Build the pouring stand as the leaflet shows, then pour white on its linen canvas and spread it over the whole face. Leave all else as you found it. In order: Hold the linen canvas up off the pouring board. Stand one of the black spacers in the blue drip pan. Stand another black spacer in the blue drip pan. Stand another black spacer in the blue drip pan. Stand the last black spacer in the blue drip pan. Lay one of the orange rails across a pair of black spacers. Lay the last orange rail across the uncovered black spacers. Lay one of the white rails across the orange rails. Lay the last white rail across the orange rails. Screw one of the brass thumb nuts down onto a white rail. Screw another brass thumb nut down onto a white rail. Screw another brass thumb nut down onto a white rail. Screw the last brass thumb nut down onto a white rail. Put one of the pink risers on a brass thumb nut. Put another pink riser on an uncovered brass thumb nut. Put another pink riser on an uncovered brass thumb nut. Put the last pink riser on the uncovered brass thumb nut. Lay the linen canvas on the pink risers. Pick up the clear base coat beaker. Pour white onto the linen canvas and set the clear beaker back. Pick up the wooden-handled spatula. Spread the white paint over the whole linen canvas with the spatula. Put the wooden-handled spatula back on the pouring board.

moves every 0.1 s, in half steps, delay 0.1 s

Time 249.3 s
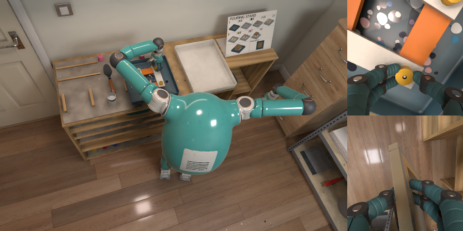C562 R709875470500600500477500597008t500487644i512513645m488511646e712769412 L512853523500600500440500580018t500519645i512485646m488483646e457783474

L503500501500616500500e500496500
L503500501500616500500
L503500501500616500500
L502500499499616498500
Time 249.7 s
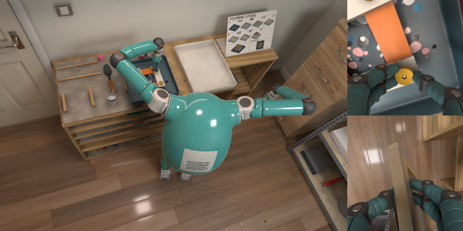C562 R709875470500600500477500597008t500487644i512513645m488511646e712769412 L512853523500600500520500598018t500519645i512484646m488482647e457783474

L502500499499616498500
L502500499500614500500
L502500499500614500500e500496500
L502500499499616498500
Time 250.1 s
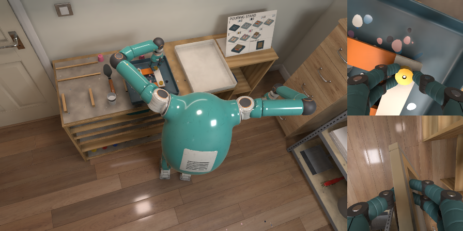C562 R709875470500600500477500597008t500487644i512513645m488511646e712769412 L512853523500600500587500550018t500519645i512484646m488482647e457784474

L502500499499616498500
L501500497500616500500
L499500498500616500500
L500500500499616498500e500500500
